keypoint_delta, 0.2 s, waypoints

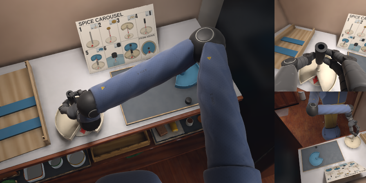R -286 1094 608, -43 61 66, 83 -1 55, 22, tips 0 -24 176, 15 22 178, -15 19 178. Base. Camera 1339, 0 86 51, 100 0 0

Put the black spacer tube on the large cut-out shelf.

R500514500512500507488500491t500514495i500486495m500490497 B500500500
